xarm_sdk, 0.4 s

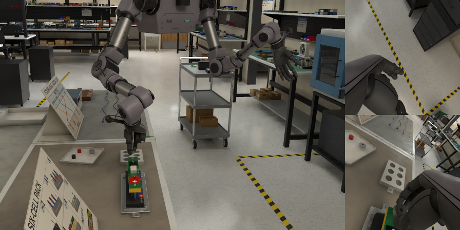R 290 -452 123, 0 -4 -100, -64 77 -3, 19, tips 15 29 124, 22 64 125, 5 63 124, -12 42 56, -28 40 51. L 526 349 389, 81 -4 -58, 45 -61 66, 96, tips 15 12 123, 26 -105 124, 5 -106 125, -16 -106 122, -40 -102 103. Base. Camera 1371 -1273 672, -69 67 -29, 69 72 2
right.set_servo_cartesian([290.1, -452.2, 122.8, -178.4, -1.6, -140.1])
right.set_gripper_position(171)
right.move_thumb(14.8, 29.3, 124.0)
right.move_index(22.0, 64.2, 125.5)
right.move_middle(5.0, 63.0, 124.5)
right.move_ring(-11.7, 42.3, 55.9)
right.move_little(-27.8, 40.2, 50.5)
left.set_servo_cartesian([526.3, 348.7, 388.5, 131.6, -28.3, 64.4])
left.set_gripper_position(850)
left.move_thumb(15.0, 12.0, 123.1)
left.move_index(25.9, -105.4, 124.4)
left.move_middle(5.0, -106.2, 125.3)
left.move_ring(-16.1, -106.4, 121.7)
left.move_little(-39.7, -102.1, 103.2)
base.move(0.0, 0.0, 0.0)

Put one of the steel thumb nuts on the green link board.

right.set_servo_cartesian([295.6, -449.2, 114.8, -180.2, -0.1, -137.2])
right.set_gripper_position(42)
right.move_thumb(16.5, 45.5, 119.2)
right.move_index(21.0, 54.5, 122.7)
right.move_middle(5.0, 56.7, 121.7)
right.move_ring(-11.6, 42.4, 55.8)
right.move_little(-27.3, 39.5, 51.1)
left.set_servo_cartesian([526.2, 348.6, 388.4, 131.6, -28.3, 64.4])
left.move_thumb(15.0, 11.9, 123.1)
base.move(-0.1, 0.0, 0.0)
